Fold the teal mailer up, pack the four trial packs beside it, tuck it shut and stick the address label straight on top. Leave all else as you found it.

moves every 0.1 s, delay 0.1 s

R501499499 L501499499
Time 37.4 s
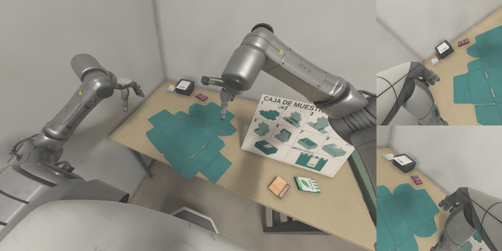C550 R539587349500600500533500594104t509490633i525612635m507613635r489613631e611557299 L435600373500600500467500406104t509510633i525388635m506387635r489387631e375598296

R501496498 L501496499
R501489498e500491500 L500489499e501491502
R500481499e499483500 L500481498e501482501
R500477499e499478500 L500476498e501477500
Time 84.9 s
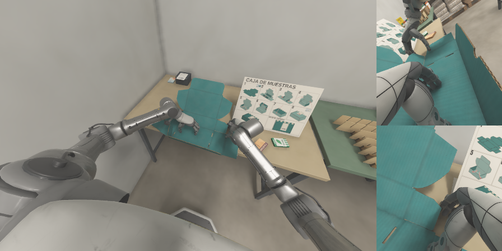C550 R564658372468594512536500593069t512508634i525594635m507593635r489594631e598628259 L501660372500600501400500506079t511497634i525402635m507403634r489400631e408609322

R500500501500500501500 Lt500499500i500499501m499497502
hold
R496496495500500500500
R488491487 Lt500499500m499496501
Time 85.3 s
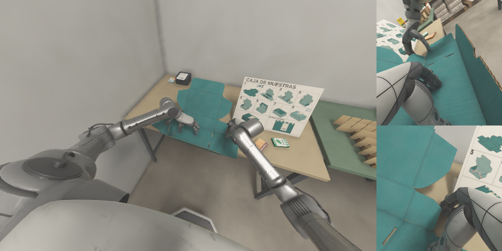C550 R564658371468594512536501593069t512508634i525594635m507593635r489594631e598628259 L501660372501600501400501506079t511497634i525402636m507403635r489400631e408609321

R482486480500500499500
R480482475
R476482476499500499500 Lt500498500m499495501
R469485481499499498500 Li500499499
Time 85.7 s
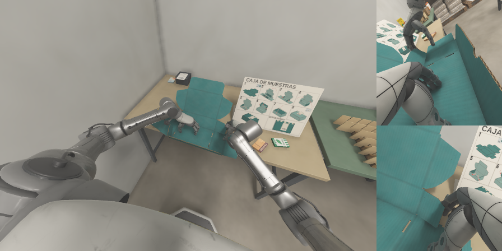C550 R556651362469594513537500593069t512508634i524594635m507593635r489594631e596632255 L501660372501600501400501506079t511497634i525402636m507403635r489400631e408609322

R463491488498499497500i501499500e484502509
R460497495497499495500e479499517
R460502505496499492500e479492528 L499508499m499494502
R462507514495499488500i501498500e485480542
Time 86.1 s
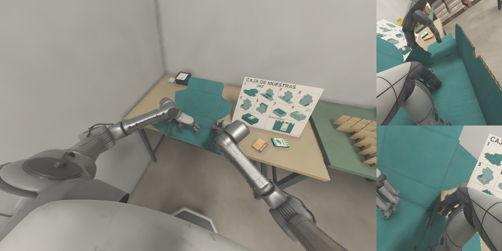C550 R540649360476597509536500593069t512508634i525594635m507593635r489594631e588631262 L501660372501600501400501506079t511497633i525401635m507402635r489400631e408609322

R469511522495500488500e491471548
R478515529496500491500e488474541 Lt500498501
R491508517 Lm499494502
R504494491
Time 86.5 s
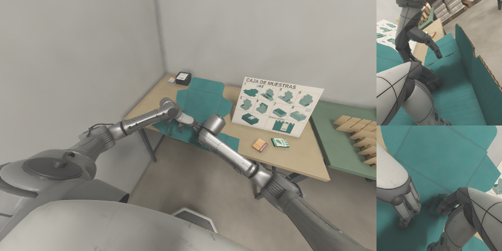C550 R531654369490599503537501593068t512508634i526592635m507593635r489594631e584622277 L502660372501600501400501506079t511497634i525401635m507402635r489400631e409609321

R517485475503500505500i500501501 Lm499493502
R526488475504500510500i499502501e524517466
R533493481504500513500i499502500 Lm498493502
R540496488504500512500 L499508499499500502500
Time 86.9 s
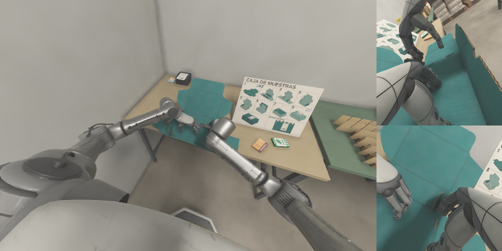C550 R540649360478597508537500593069t512508634i525594636m507593635r489594631e593628265 L501660372501600501400501506079t511497634i525401635m507402635r489400631e408609322

R540498494506501511500t499496500i500504500m500505501r500504500 Lm498492502
R532502499509502511500t499492500i500507500m500508501r500508500 Lt500499500
R521505504511503511500t498489500i500510500m500511500r500510500
R514507508511503512500t498489500i500511500m500511500r500511500
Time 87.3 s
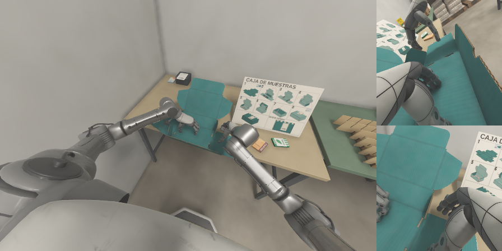C550 R552649360463591520539495592084t510501634i525601636m507601636r489602631e601631251 L501660372501600501400501506079t511496634i525401635m506402635r489400631e408609322

R508509513510502514500t499491499i500507500m500510499r500510500 Lm499492502
R501510517508501515500i500505500m500506500r500506500
R496511521506500516500 Lm499492502
R493511522505500516500e491502505 Lt500500499
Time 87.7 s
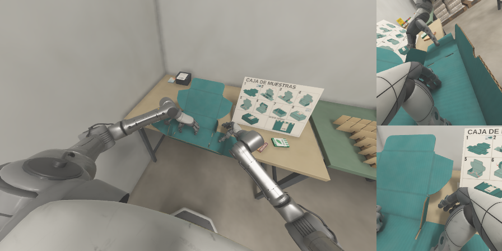C550 R553653367446578530541494591102t509492633i525610636m507611635r489611632e598634247 L501660372501600501400501506079t511496634i525401635m507402635r489400631e408609322

R485510522505500514500t500499500 Lm499491501
R473509521504500510500
R471506511505500506500
R480502495509500504500 Lm498490502
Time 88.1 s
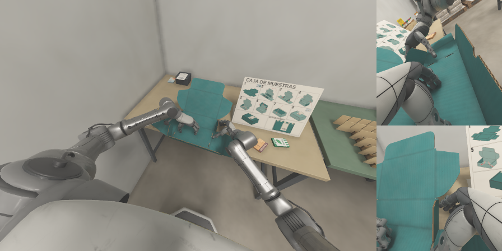C550 R544656375434567534542494591104t509491633i524612635m507611635r489611632e591636250 L501660372501600501400501506079t511496633i525401635m507402635r489400631e408609321

R488500484511499504500 L500508498
R491501482509498505500 Lt500500501
R494504486509498504500i501497501
R496507492511498501500
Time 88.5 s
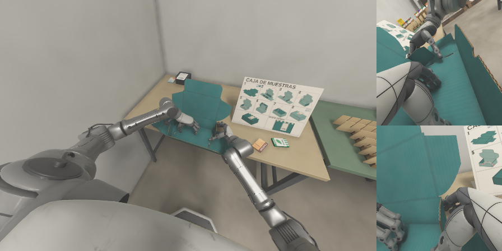C550 R540656369430558542541484590104t509491633i525613635m507611635r489611632e586641240 L501660372501600501400501506079t511496634i525401635m506402635r489400631e408609322

R498507497510499499500 Lt500501500
R498507498506500498500i501496502
R498508499503500498500
R498508500i502495502 Lm500489501
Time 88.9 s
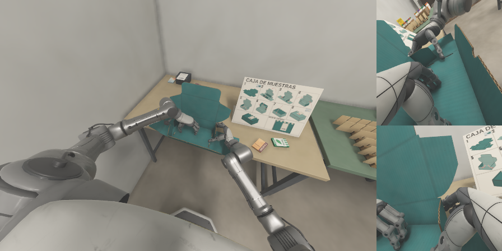C549 R540656369430554546540477589104t509492633i524613635m507611635r489611632e585642239 L501660372501600501400501506079t511496634i525401635m506402635r489400631e408609322

Ri502494502
hold
Rt500501500 L499496499t499504500i500498500m500486501r500498500
L498475499t499509499i500494500m500481500r500494500
Ri501495501 L496453500t498510500i500491501r500491500
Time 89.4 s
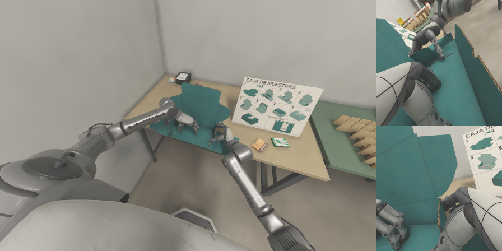C550 R540656369429554546541477589104t509490633i525611635m507611635r489611632e585642238 L501659372500600500400500506087t511499634i525400635m506391636r489399631e407607323

Ri500495501 L492443499t499507500i500493500m500500499
Rt500503501 L488450500500496499500t500502500i500497500m500506500r500496500e486482504
L485461502501490496500m500507500
Ri500498501 L483474503502485494500
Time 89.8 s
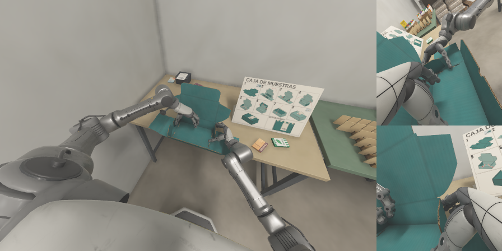C550 R540656369429554546540478589103t509491633i525609636m507611635r489611632e585642238 L497638372501600501400501502100t509506634i525392635m506389635r489391631e400600324

Rt500503500 L483484503503483494500
L484491503503483493500
Rt501504501i500496501 L485494504503482493500
Rt501505501 L485496503503482493500
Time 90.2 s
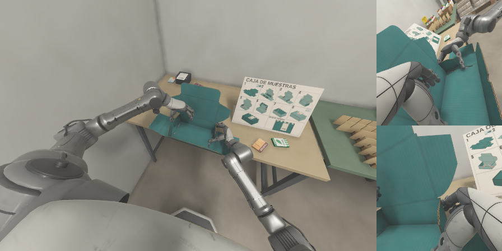C550 R540656369429554546540477589104t509491633i525612635m507611635r489611632e585642238 L490631374510599507403511478099t509506634i525391635m506391635r489391631e392602315

Ri500495501 L486496503504483494500
L486496503504483494500
L486496503504482493500
L486496503504482493500e502525472
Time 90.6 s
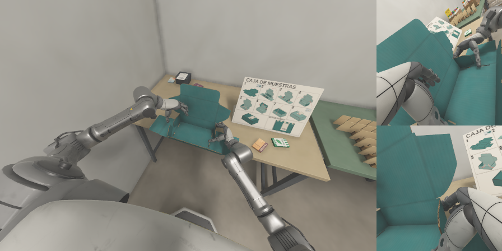C550 R540656369429554546540477589104t509490632i525610636m507611635r489611632e585642238 L485630376516598515413521455099t509506634i525391635m506391635r489391631e388609304

Ri500497500 L486496503504482493500e506527472
Ri500497500 L487496503504482494500e509526473
Ri500498500 L487496503504482494500e512526474
Ri500499499 L487496503504483494500e515526475
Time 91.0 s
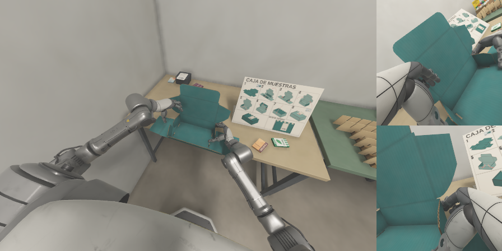C550 R540656369430554546540477588104t509490632i525610636m507611635r489611632e585642238 L479628378521594525431533435099t509506634i525391635m506391635r489391631e391620292

Ri500501499 L487496503503483493500
Ri500502499 L488497509503488495500
Ri501503498 L491499520502498498500
Ri501503498 L496501528500507500500
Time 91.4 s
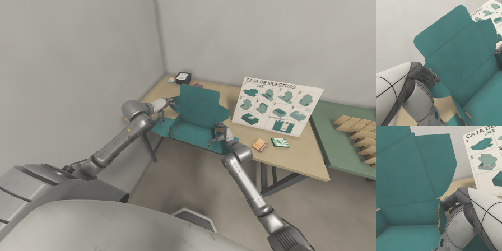C550 R540656369430554546540477588104t509491633i525611635m507611635r489611632e585642238 L473626381523591533447541425099t509506634i525391635m506391635r489391631e395625288

Ri501503498 L498501531500513500500
Ri501503498 L502500530500513500500
Ri501503498 L509499527500509500500
Ri501503498 L505499509500502499500
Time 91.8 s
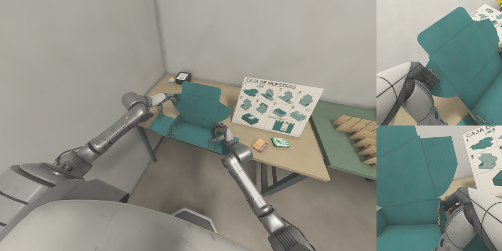C550 R540656369429554546540478589104t509491633i525614634m507611635r489611632e585642238 L474627394528592529436540435099t509506634i525391635m506392635r489392632e391614300

L489500480500495498500
Ri501501499 L473502460497491496500r500498499
Ri501501499 L465506456494491492500
Ri501502498 L463510460492491489500r500499500
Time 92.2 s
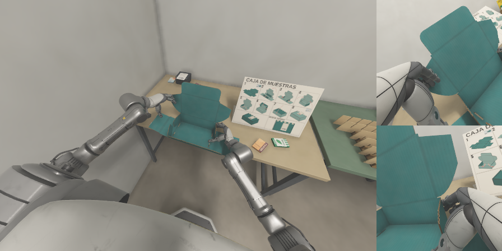C550 R540656369429554546540478589104t509492633i525615634m507611635r489611632e585642238 L468627385530591528443541429099t509506634i525391635m506392635r489390631e384618285

Ri501502498 L462512461490492488500r500501500e480501443
Ri501502498 L462512461490492488500e481497442
L462513460490492488500r500501500
Ri502502498 L464515462491491488500
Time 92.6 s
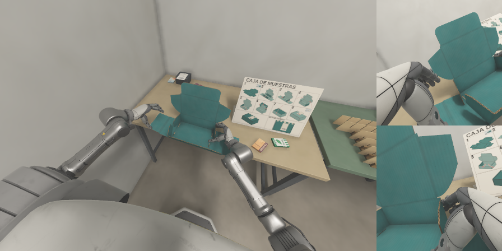C550 R540656369429554546540478589104t509492633i525615634m507611635r489611632e585642238 L452632369543588521459540418099t509506634i525391635m506392635r489391631e376617260

Ri502502498 L467520466492489487500
Ri502502498 L475530475495487488500
Ri501502498 L486541487499485491500
Ri501503498 L493548495502483493500
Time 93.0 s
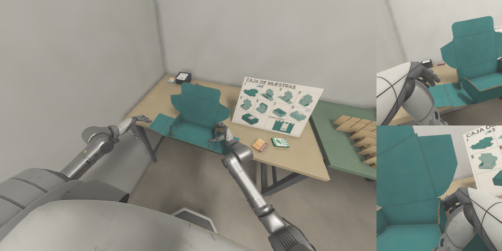C549 R540656369429554546540477589104t509492633i525615634m507611635r489611632e586642239 L440642357555580522481538410099t509506634i525391635m506391635r489391631e381620238

Ri501503498 L496550498503483494500
Ri501503498 L498550500503483494500
Ri501503498 L499550502504482494500
Ri501503498 L504540514503486495500t501496500i500504500m500503500r500504500
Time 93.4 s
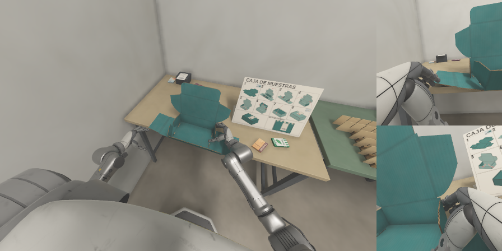C550 R540656369429554546540478589104t509492633i525615634m507611635r489611632e585642239 L438663357555573539508542410099t509506634i525391635m506391635r489391631e404634227

Ri501503498 L512521533501492498500t500495501i500502501m500501500r500505500
Ri501503498 L514507537500497500500t500481502i500510502m500505500
Ri501503498 L509501521t500499500i500502500m500502500
Ri501503498 Lt499495500i500501500
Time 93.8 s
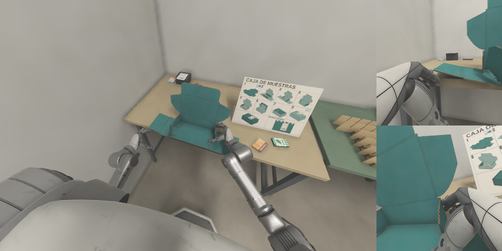C550 R540656369429554546540478589104t509491633i525615634m507611635r489611632e585642238 L441671368554570546518544412083t511495635i525398637m506395635r489396631e415641236

Ri501503498 Lt500485499i500507500m500506500
Ri501503498 Lt499504499i500499499m500501500
Ri501503498
Ri501503498
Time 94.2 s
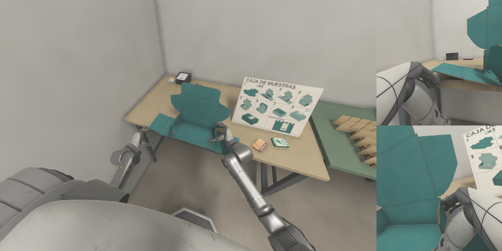C550 R540656369429554546540478589104t509492633i525616634m507611635r489611632e585642239 L442671369553571547519544412077t511492635i525400636m506398635r489396631e416641236

Ri501503498 L499499500
Ri501503498
Ri501503498
Ri501503498
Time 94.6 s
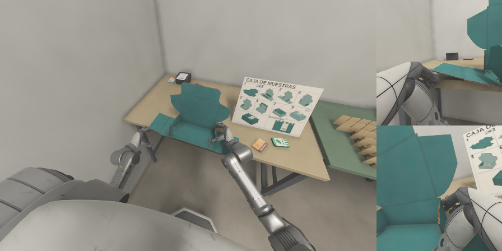C550 R540656369429554546540478589104t509492633i525616634m507611635r489611632e585642239 L441670369553571547518544412088t510501634i525397635m506397635r489396631e416641236

Ri501503498
Ri501503498 L500498499500501499500t500502500i500498500m500498500r500499500
Ri501503498 L501486499499506498500t499505500i500495500m500495500r500495500e477492505
Ri501503498 L502472498497512496500e455482511
Ri501502498 L504465497496515495500i500497500e442474517
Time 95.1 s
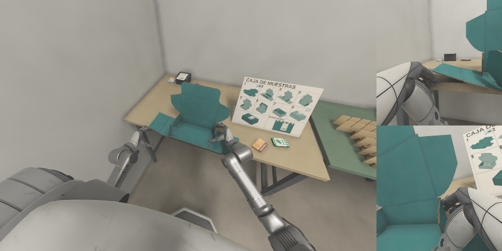C550 R540656369429554546540478589104t509492633i525617633m507611635r489611632e585642239 L442665368559570541512542410097t509506634i525392635m506393635r489392631e407638238

Ri501501498 L505464496495515496500t500501500
L509466496497511498500i500499500
Ri501500499 L515468496499506501500
Ri500499500 L522471495501500503500
